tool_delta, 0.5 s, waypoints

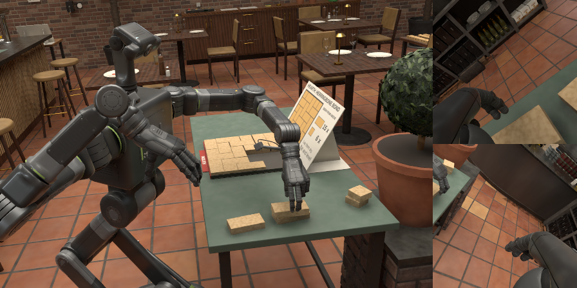R -133 434 804, 0 100 0, 100 0 -7, 96, tips 15 -12 123, 21 106 124, 4 106 125, -13 107 122, -28 104 102. L 196 712 1110, 0 100 1, -11 -1 99, 74, tips 15 -2 125, 23 -91 125, 6 -91 125, -10 -40 66, -21 -39 60. Base. Camera 783, -3 41 91, 100 7 0

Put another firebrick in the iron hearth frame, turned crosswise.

R500500500 L500503500500500500501t500500500i500500501m500500500r500500500l500500500 B500500500
